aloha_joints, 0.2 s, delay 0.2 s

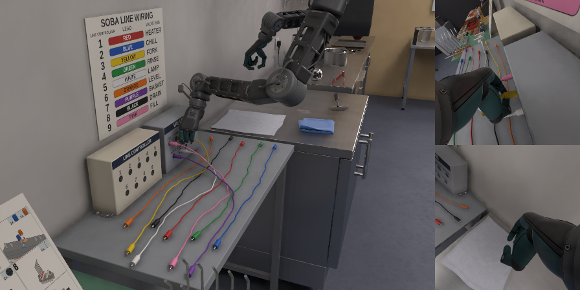R joints -9 68 -21 142 32 -75 57, 333 -258 264, -21 1 -98, 98 0 -21, 4, tips 17 33 106, 18 61 108, 6 43 74, -10 40 66. L joints 18 23 -37 85 1 -92 124, 518 265 98, 19 -18 -97, -3 -98 18, 0, tips 15 -41 106, 19 -50 108, 6 -46 62, -10 -43 56. Torso joints 630. Base. Camera 83 1600 672, 21 -90 -39, -97 -23 0
[0.313, 0.410, -0.638, 1.476, 0.019, -1.604, 2.163, 0.00, 0.015, -0.041, 0.106, 0.019, -0.050, 0.108, 0.006, -0.046, 0.062, -0.010, -0.043, 0.056, -0.156, 1.187, -0.372, 2.470, 0.564, -1.308, 0.996, 0.05, 0.017, 0.033, 0.106, 0.018, 0.061, 0.108, 0.006, 0.043, 0.074, -0.010, 0.040, 0.066, 0.630, 0.000, 0.000, 0.000]

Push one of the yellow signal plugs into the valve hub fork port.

[0.323, 0.397, -0.641, 1.461, 0.014, -1.599, 2.164, 0.00, 0.019, -0.053, 0.099, 0.022, -0.039, 0.100, 0.006, -0.046, 0.063, -0.010, -0.043, 0.056, -0.153, 1.186, -0.373, 2.469, 0.566, -1.309, 0.994, 0.05, 0.017, 0.032, 0.107, 0.017, 0.061, 0.108, 0.006, 0.044, 0.074, -0.010, 0.040, 0.066, 0.629, 0.000, 0.000, 0.000]
